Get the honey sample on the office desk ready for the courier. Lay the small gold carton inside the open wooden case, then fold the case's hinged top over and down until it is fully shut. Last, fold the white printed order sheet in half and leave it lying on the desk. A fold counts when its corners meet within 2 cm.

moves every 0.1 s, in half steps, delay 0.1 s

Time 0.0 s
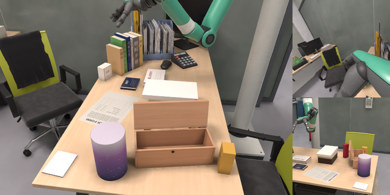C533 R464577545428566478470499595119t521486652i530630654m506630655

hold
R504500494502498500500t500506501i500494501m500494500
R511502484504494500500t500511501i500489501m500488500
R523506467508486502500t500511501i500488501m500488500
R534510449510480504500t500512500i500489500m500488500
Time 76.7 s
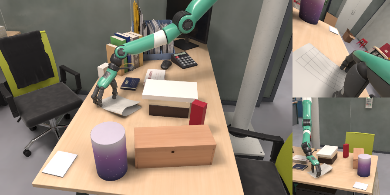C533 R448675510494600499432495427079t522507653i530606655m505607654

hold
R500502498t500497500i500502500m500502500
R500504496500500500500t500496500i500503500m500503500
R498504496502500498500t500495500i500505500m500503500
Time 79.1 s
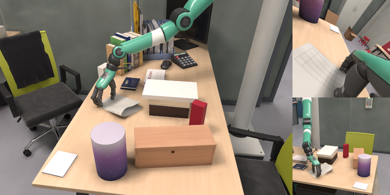C533 R448674509498600502432500427067t521515653i530602655m505602654

hold
Rt501502500i500498500m500497500
Rt501506500m500499500
Rt501509500i500496500m500498500
Rt501511499i500494500m500497500
R500500500502500500500t500511498i500493499m500496499
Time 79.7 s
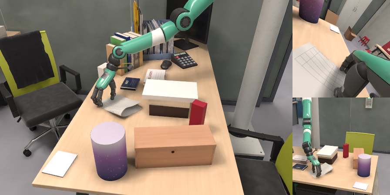C533 R448674509498600502432500427057t522522653i530598655m505600654

Rt500513498i500491499m500494499
Rt500507499i500494499
Rt500501500i500497500m500496500
Ri500500501
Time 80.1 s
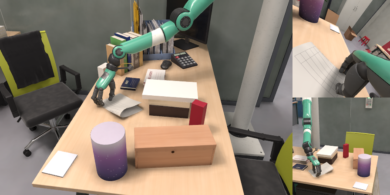C533 R448674509498600503432501427040t522532652i529590654m506594654

Rt499494501i500502501m500500501
Rt499491502i500504501
Rt500491501
hold
hold
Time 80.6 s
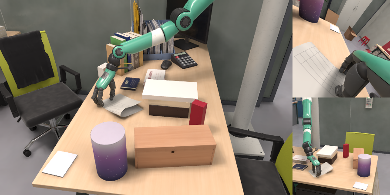C533 R448674509498600503432501427051t521523653i529593655m506594654

Rt500499500
hold
hold
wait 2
R500502500502500496500
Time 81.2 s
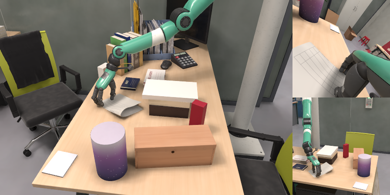C533 R448674509498600503432501427053t521521653i529594655m506594654

R500502500506500494500t500498500i500503500m500502500
R502502502i500504499m500503500
R504502504m500502500
R504502506t500496500i501507500m500504500
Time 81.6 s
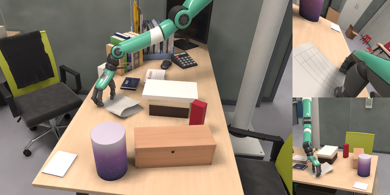C533 R448674510500600506432504427056t521520653i529596654m505597654

R504502506t500498500i501505500m500502500
R504502504500500500500t500496500i501507500m500504500
R504502504498500502500i500506500
R504504502494500504500
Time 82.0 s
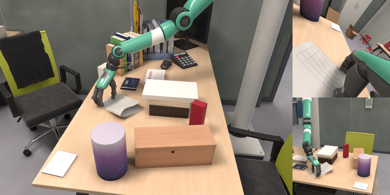C533 R449675510500600505432504427064t521516653i530602654m505600654

R502506502494500506500
R500504500496500504500
Ri500501501
Ri500500501
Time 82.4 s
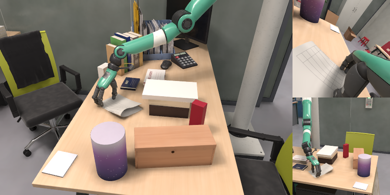C533 R449675511497600502432499427068t522515653i530604654m505601654

Ri500499500
Ri500498500
Rt500503500i500496500m500497500
Rt500501500i500499500m500499500
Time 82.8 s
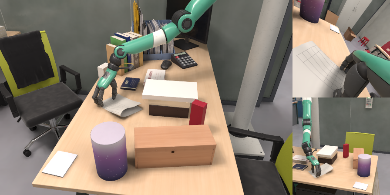C533 R449675511497600502432499427067t522514653i530603655m505601654

Rt500505500i500498500m500499500
Rt500509500i500495500m500498500
Rt500511499i500494499
Rt500510499i500494499m500497499
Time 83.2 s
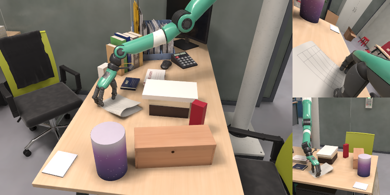C533 R449675511497600502432499427058t521520653i530598655m505598654

Rt500509499i500495499m500496499
Rt501507500i500496500m500495500
Rt501506500i500496500
R500502498498500502500t501506500i500496500m500496500
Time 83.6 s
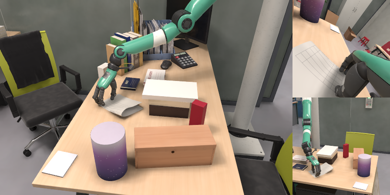C533 R449675511497600502432499427046t522527653i530593654m506593654

Ri500496500m500496500
Rt500503500i500498500
hold
Rt500501500m500499500
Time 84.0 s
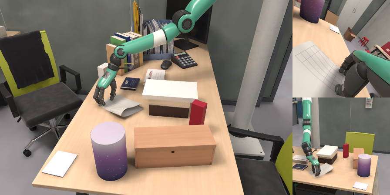C533 R449675511496600501432499427040t522529653i530590654m506589654

hold
Rt499500500i500501500
hold
R502500500t500499500
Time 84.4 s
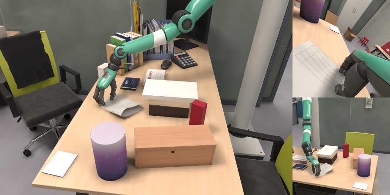C533 R449675511496600501432499427041t522529653i530590654m506589654

R504494502500500500500t500496500i500502500m500503500
R506484506502500498500t500493501i500504501m500505501
R506478508t500493501i500504501m500506501
R508478510t500495500m500504500
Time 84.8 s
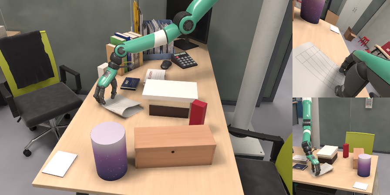C533 R450672512497600502432500427050t521523654i530594655m506593655

R510476510
R512472514
R515470518
R515470518
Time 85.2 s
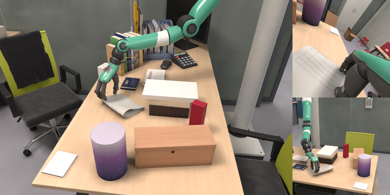C533 R453666515497600502432500427054t521521653i530595655m506595654

R512472514
R510480510
hold
hold
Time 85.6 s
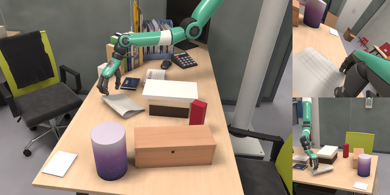C533 R455662517497600502432499427054t521520653i530595655m506595654

R500500500
hold
R500500498500504500500t500495500i500505500m500505500
R502498496498510500500t500490500i500511500m500510500
R504498492494518500500t500485500i500516500m500515500
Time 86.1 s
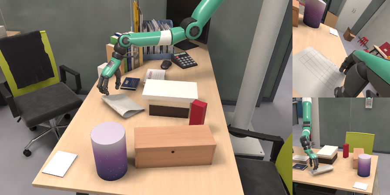C533 R455662517497600502430500428059t521518653i530597655m505598654

R504498488490528502500t500483500i500517500m500517500
R504498488490534502500t500482500i500517500m500517500
R504498486490534502500t501485500i500516499m500517500
R506498486490534502500t500483496i500516496m500517498
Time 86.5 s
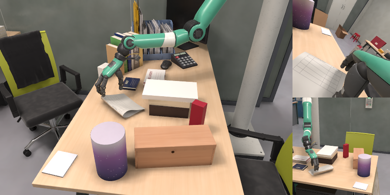C533 R456661514496600496416495445103t521497653i530620655m505619655

R506498486490534502500t500487496i500512496m500513497
R506498486488534502500
R506498486488534502500
R506500486490534502500
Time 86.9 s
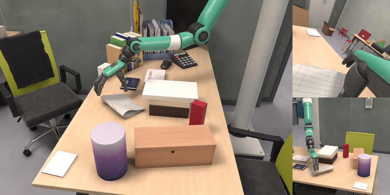C533 R457661511493599488405490470119t521482650i530634651m505634652

R506498486490532502500
R506498486490532502500
R506500486490534502500
R505498484490534502500
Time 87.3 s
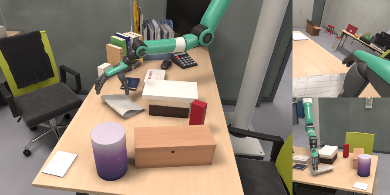C533 R458660507488598483401487495119t521481649i530634651m505635652

R508498486490534502500
R506498486490534502500
R506498486490534502500
R506498486490534500500
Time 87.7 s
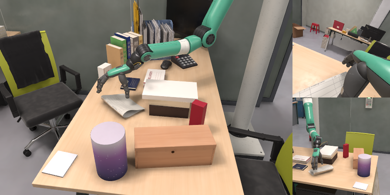C533 R459660504481596479403486522119t521481649i530634651m505635652

R507498484490534500500
R505498484490534502500
R505498484490534502500
R505500484490534502500
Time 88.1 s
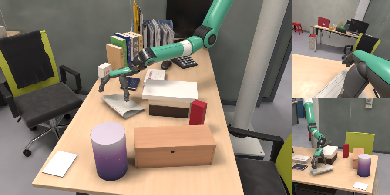C533 R460659501474594477413488547119t521481649i530634651m505635652

R505498484490534502500
R503502484490530500500
R501510484492524500500
R493518484494514500500
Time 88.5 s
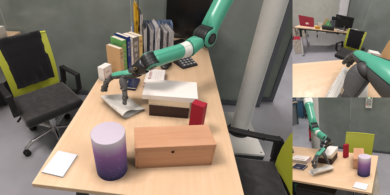C533 R461660497468592477427491568119t521481649i530634651m505635652

R487528484496504498500
R485530484498498498500
R486530486500496498500
R484528489498496500500
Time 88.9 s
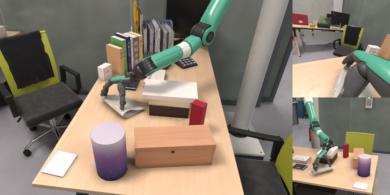C533 R458666493468591475429494570119t521481649i530634651m505635652

R484526489498496500500
R488524488
R490522490500498498500
R494520494
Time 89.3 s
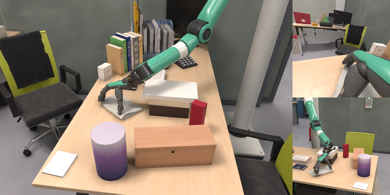C533 R455672491469591474427495569119t521481649i530634651m505635652

R496516498498500500500
R498514498
R500514500
R500514498
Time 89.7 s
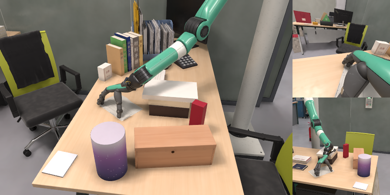C533 R454675490469591474427495568119t521481649i530634651m506635651

Rm500500501
Rm500500501
hold
Rt501501500
R502510502
R502506502m500499502
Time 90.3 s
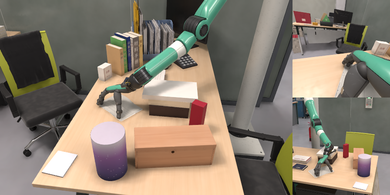C533 R454675490468591474427494569119t521480649i530634651m506636651

R502500502
R502496502
R502492502m499499500
R502486502
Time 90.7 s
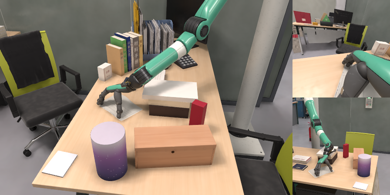C533 R454675490469591474427495568119t522481649i530634651m506636653

R502484502
R504484504
R504482504
R506482504
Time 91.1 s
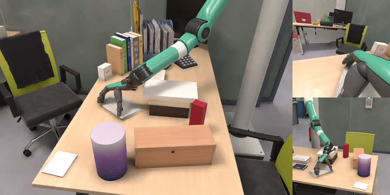C533 R455671491469591473427495568119t522481649i530634651m506635652

R506478504500502500500
R506470506
R506470508
R506472506
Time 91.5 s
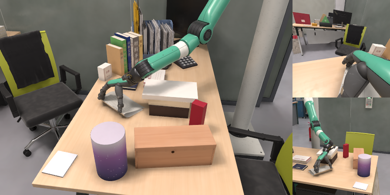C533 R456665492469591473428495569119t522481649i530634651m506635652

R506482504500502500500
R502492502
R500498500
hold
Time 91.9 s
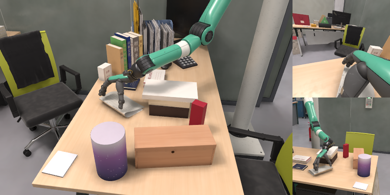C533 R457662493468591474428495570119t522481649i530634651m506635652

hold
hold
hold
R492496512502500502500
